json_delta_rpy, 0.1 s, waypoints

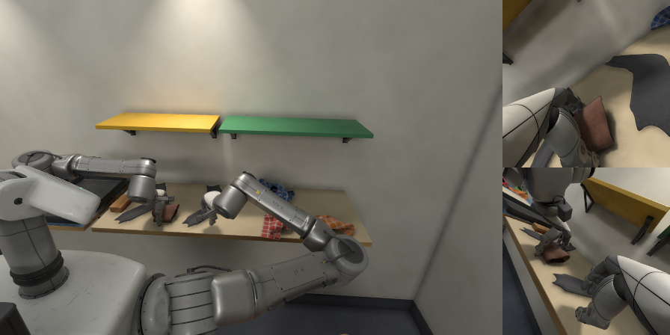R 523 -174 63, 30 16 -94, 82 46 34, 31, tips 15 27 134, 24 74 135, 6 75 135, -11 75 131. L 580 22 22, 13 2 -99, -98 -16 -13, 73, tips 11 -6 134, 25 -96 136, 7 -96 136, -12 -96 131. Base. Camera -238 -360 622, 91 4 -42, 5 -100 2

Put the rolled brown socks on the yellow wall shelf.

{"right": {"position": {"x": -0.9, "y": 0.7, "z": 0.3}, "rotation": {"roll": -0.1, "pitch": 0.1, "yaw": -0.8}, "thumb": {"thumb_x": -0.5, "thumb_y": 0.0, "thumb_z": 0.0}, "middle": {"middle_x": 0.0, "middle_y": 0.1, "middle_z": 0.0}}, "left": {"position": {"x": 0.0, "y": 0.0, "z": 0.1}, "grip": 0.69, "thumb": {"thumb_x": 0.5, "thumb_y": -3.0, "thumb_z": 0.0}, "index": {"index_x": 0.0, "index_y": 1.0, "index_z": 0.0}, "middle": {"middle_x": 0.0, "middle_y": 1.9, "middle_z": 0.0}, "ring": {"ring_x": 0.0, "ring_y": 1.9, "ring_z": 0.0}}, "base": {"forward": -0.2, "left": 0.0, "turn_left": 0.0}}
